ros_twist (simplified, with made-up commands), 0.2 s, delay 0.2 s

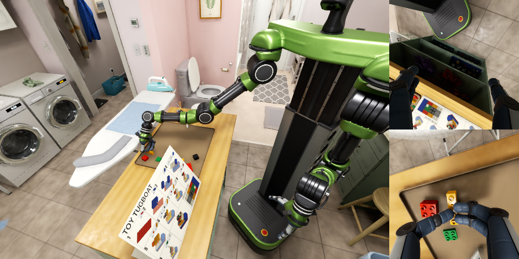R 656 -539 33, 4 3 -100, -86 -50 -5, 0, tips 0 -9 131, 12 7 131, -12 7 132. L 360 211 105, 4 -40 -92, 56 77 -31, 126, tips 0 75 145, 12 -74 147, -12 -74 147. Base. Camera 787 325 880, -37 -66 -65, -84 54 -6

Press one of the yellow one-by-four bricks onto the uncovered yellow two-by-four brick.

right_twist: {linear: {x: 0.000, y: 0.000, z: 0.003}, angular: {x: 0.00, y: 0.00, z: 0.00}}
right_gripper: {position: 0.000}
right_thumb: {thumb_x: 0.000, thumb_y: 0.000, thumb_z: 0.000}
right_index: {index_x: 0.000, index_y: 0.000, index_z: 0.000}
right_middle: {middle_x: 0.000, middle_y: 0.000, middle_z: 0.000}
left_twist: {linear: {x: 0.000, y: 0.000, z: 0.000}, angular: {x: 0.00, y: 0.00, z: 0.00}}
left_gripper: {position: 0.126}
left_thumb: {thumb_x: 0.000, thumb_y: 0.000, thumb_z: 0.000}
left_index: {index_x: 0.000, index_y: 0.000, index_z: 0.000}
left_middle: {middle_x: 0.000, middle_y: 0.000, middle_z: 0.000}
cmd_vel: {linear: {x: 0.000, y: 0.000}, angular: {z: 0.00}}
